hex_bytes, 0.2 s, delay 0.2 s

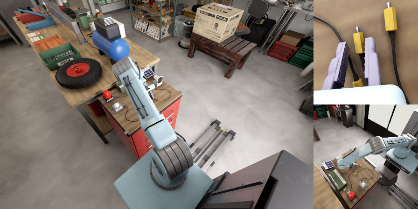R -54 727 622, 43 71 -56, -79 0 -61, 24. Camera 1495, 0 79 62, 100 0 0

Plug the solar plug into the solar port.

7FB7EE808800800800B7D
